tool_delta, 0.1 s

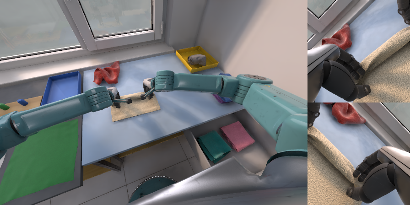R -29 468 386, -7 100 3, -40 -5 92, 24, tips 15 28 124, 21 66 125, 4 66 125. L -182 467 330, 3 100 6, 29 5 -96, 24, tips 15 -28 124, 22 -66 126, 4 -66 126. Base. Head -20 54. Camera 1204, 0 81 58, 100 0 0

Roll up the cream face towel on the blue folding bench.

R500506491506500500499t500500500i500499500m500500500 L499494491495500500501t500501500i500498500m500500500
